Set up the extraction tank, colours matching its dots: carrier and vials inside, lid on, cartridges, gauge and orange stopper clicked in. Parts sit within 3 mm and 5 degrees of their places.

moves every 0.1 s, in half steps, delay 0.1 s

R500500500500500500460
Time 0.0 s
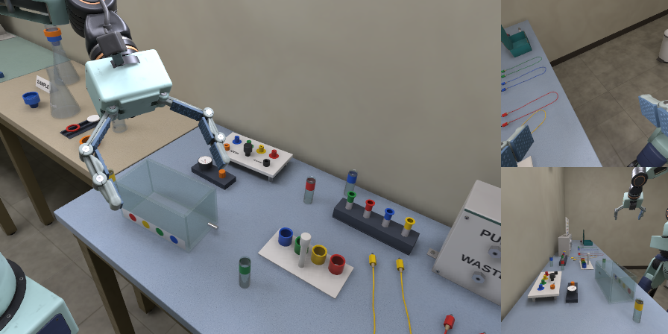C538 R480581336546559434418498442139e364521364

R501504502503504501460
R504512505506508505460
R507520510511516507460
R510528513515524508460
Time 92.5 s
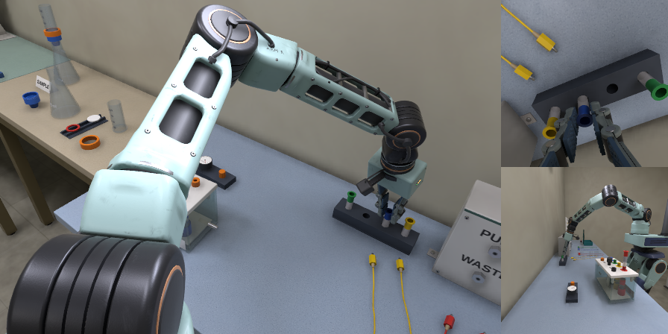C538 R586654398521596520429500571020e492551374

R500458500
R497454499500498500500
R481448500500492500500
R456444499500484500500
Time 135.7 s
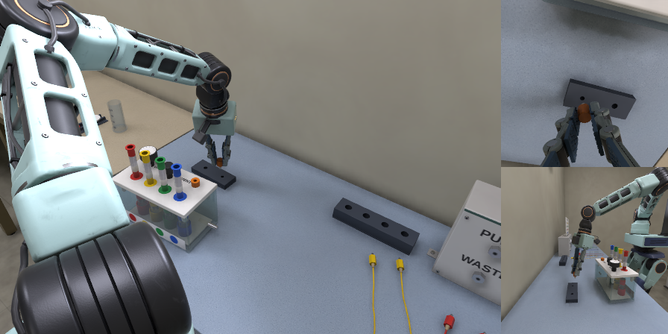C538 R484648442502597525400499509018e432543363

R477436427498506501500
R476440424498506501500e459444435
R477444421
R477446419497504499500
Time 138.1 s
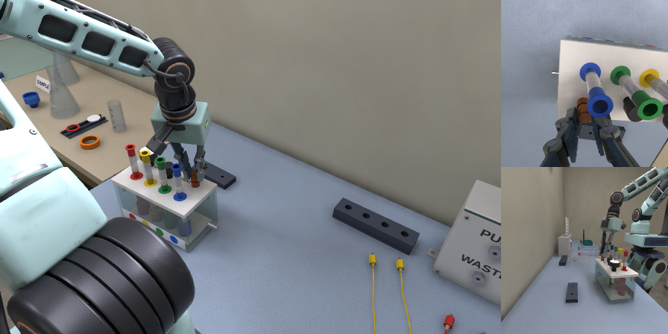C538 R473631405504597523401500517018e417519334

R499516498
R499520496
R497524497e492516509
R496528495
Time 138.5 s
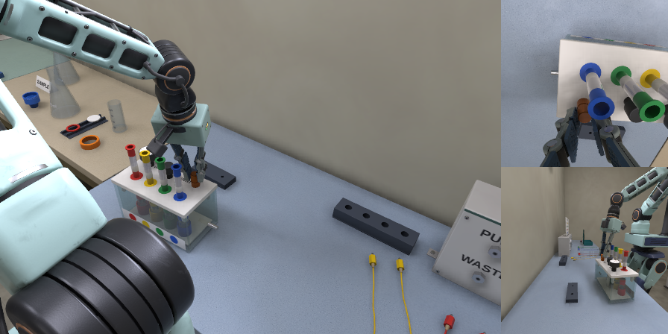C538 R473631405504597525401500517018e417519334

hold
hold
R497522497
R499514498
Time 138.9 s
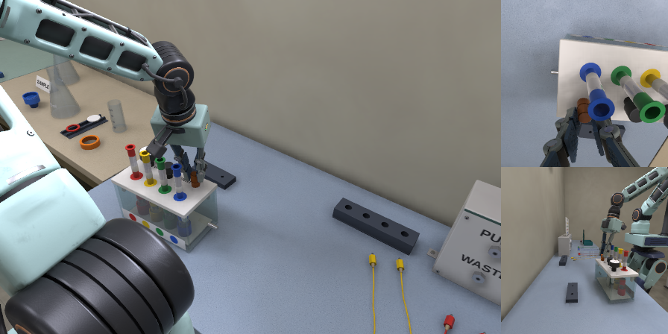C538 R473631405504597526401500517018e417520334

R499506498
R500498500
hold
hold
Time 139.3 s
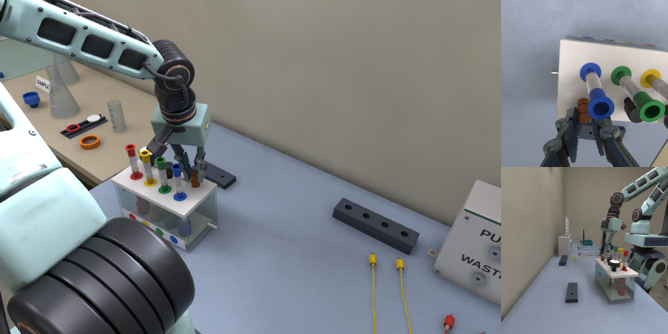C538 R473631405504597524401500517018e417520334

hold
R499500498500500500511
hold
hold
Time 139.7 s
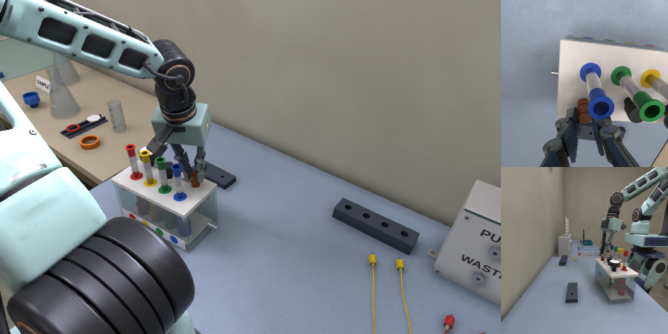C538 R473631405504597524401500517020e417520334

hold
R501498502
R499484498502500499500
R499466496504500499500
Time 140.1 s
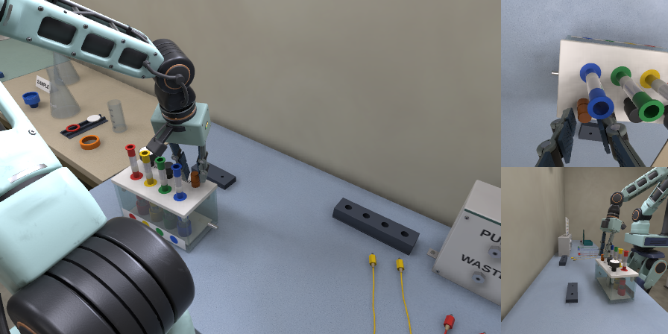C538 R473631405504597524401500517029e417520334

R501444496
R500428500
R501416502
R501410502500500500540e502478466
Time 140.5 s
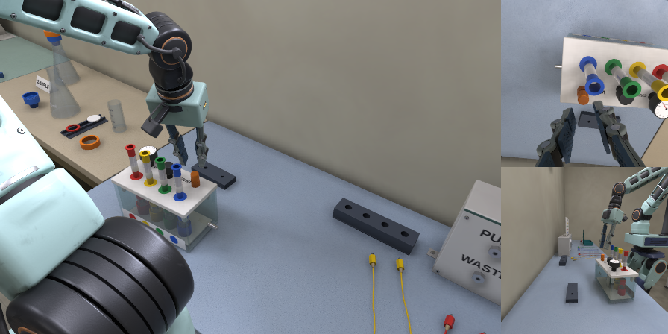C538 R473620404504597526401500517029e417514327

R501410502e501482470
R501420504e503484476
R501436504e505488484
R501456502
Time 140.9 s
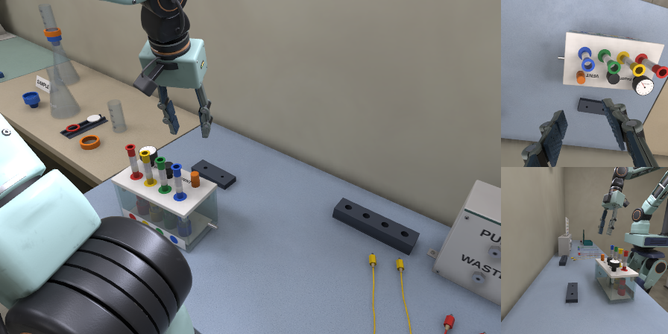C538 R473599405505597526401500517061e418510320

R499478503
hold
hold
hold
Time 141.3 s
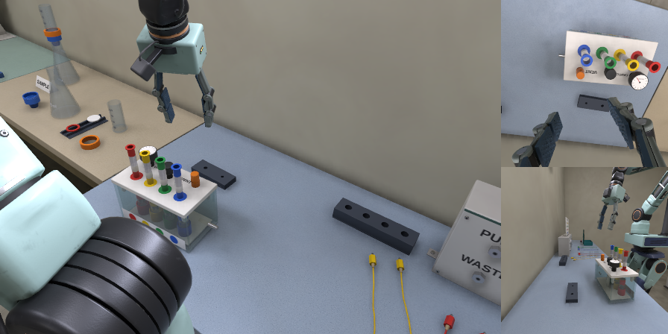C538 R473595405504597525401500517069e418509319

hold
hold
hold
hold
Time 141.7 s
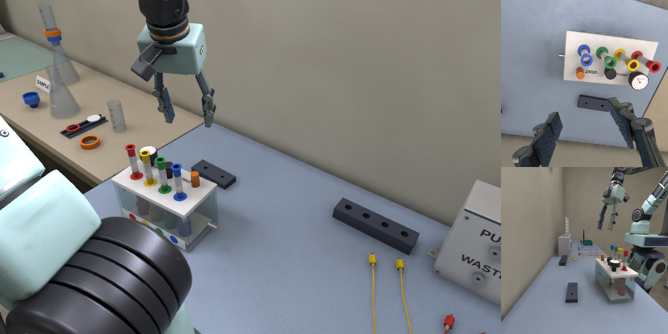C538 R473595405505597525401500517069e418509319

hold
hold
hold
hold
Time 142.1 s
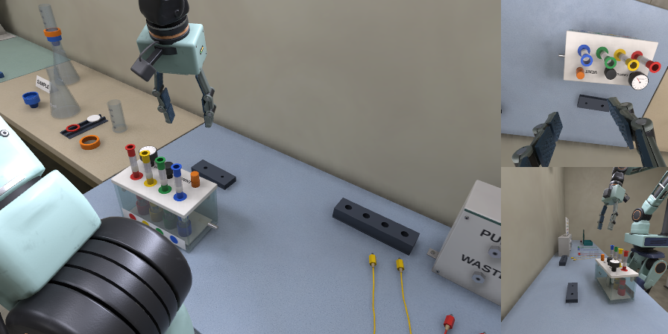C538 R473595405505597525401500517069e418509319

done
